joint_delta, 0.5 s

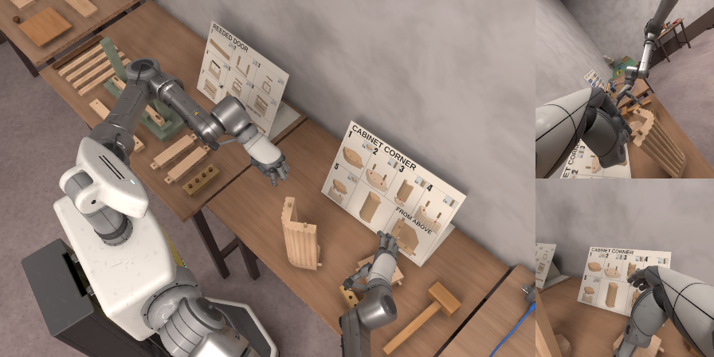R joints 28 68 -63 112 18 -7 84, 575 -210 197, 4 63 -78, 94 23 23, 104, tips 7 -24 126, 25 126 126, 6 127 126, -11 126 124. L joints 48 62 -50 144 68 -50 14, 460 59 365, 6 -23 -97, -25 94 -24, 0, tips 22 -48 87, 19 -51 134, 6 -47 80, -11 -43 72. Torso joints 835. Camera 145 -606 1572, 21 48 -85, 83 -55 -10

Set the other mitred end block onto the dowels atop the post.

R411357604332539492544500t500501500i500499501m500498501r500500500 Lt500500501i499499500m500499501r500500500
